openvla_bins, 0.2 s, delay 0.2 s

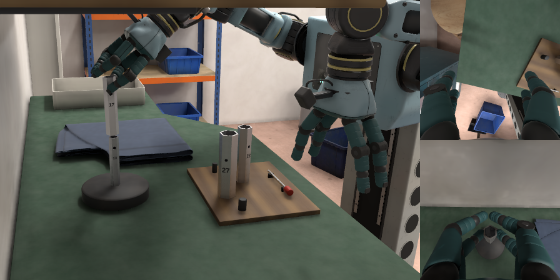R -193 -114 892, -72 70 -2, -33 -31 89, 1, tips 19 -11 129, 19 6 128, -19 17 131, -19 -17 131. L 188 37 723, -3 94 34, -54 -30 78, 112, tips 19 66 131, 19 -66 131, -19 -66 131, -19 66 131. Camera 436, 3 -94 -33

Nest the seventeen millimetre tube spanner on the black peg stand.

128 129 128 128 128 128 0 128 129 127 128 126 127 128 126 127 128 130 127 128 128 128 128 128 128 255 128 128 128 128 128 128 128 128 128 128 128 128
